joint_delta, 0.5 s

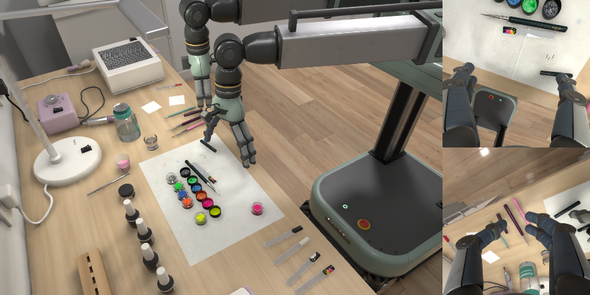R joints 10 93 215 0 -93 -79, 675 -282 77, 0 0 -100, 37 93 1, 29, tips 0 -24 145, 12 22 147, -12 22 147. L joints -26 90 269 -10 -86 132, 703 -99 45, 14 13 -98, 27 -96 -9, 126, tips 0 75 145, 12 -74 147, -12 -74 147. Torso joints 535. Camera 969 418 602, -31 -65 -69, -88 48 -6

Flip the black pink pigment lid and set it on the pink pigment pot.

R500500500500500500501t500500500i500500500m500500500 L516486486502516480500
